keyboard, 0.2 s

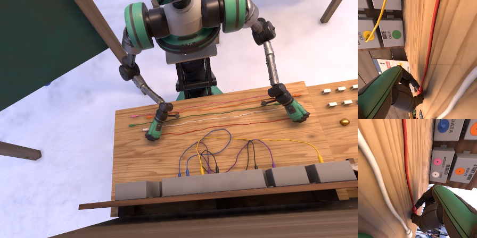R -363 1010 295, -79 61 -7, 9 0 -100, 2, tips 15 34 123, 16 59 124, 7 44 67, -10 40 59, -21 40 54. L 474 1010 361, 77 63 6, -8 1 100, 1, tips 15 -36 123, 16 -59 124, 6 -44 66, -9 -40 59, -21 -41 53. Base. Camera 1021, -17 92 36, 98 18 0

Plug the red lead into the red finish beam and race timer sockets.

R> r8 x2 thumb 0 -1 0 index 0 1 0 middle 0 0 -2 little 0 1 -1 L> r8 w1 x1 ring 0 -1 -2
